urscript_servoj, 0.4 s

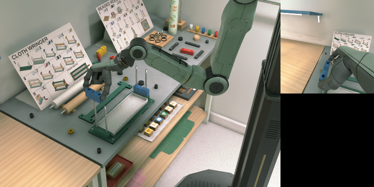R joints -10 1 120 0 -73 44, 601 131 246, 22 47 -86, 91 -41 1, 52, tips 20 7 149, 19 103 150, 8 54 76, -13 52 67. Torso joints 782. Base. Camera 171 1189 1119, 17 -77 -62, -98 -22 0
servoj([-0.1673, 0.0155, 2.0907, 0.0031, -1.2818, 0.7762])
rq_move(140)
set_thumb([0.020, 0.007, 0.149])
set_index([0.019, 0.103, 0.150])
set_middle([0.008, 0.054, 0.076])
set_ring([-0.013, 0.052, 0.067])
set_torso([0.782])
set_base([0.000, 0.000, 0.0000])

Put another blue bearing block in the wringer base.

servoj([-0.1461, -0.0369, 2.1179, 0.0750, -1.2608, 0.7070])
rq_move(173)
set_thumb([0.021, 0.024, 0.148])
set_index([0.021, 0.087, 0.149])
set_middle([0.008, 0.053, 0.076])
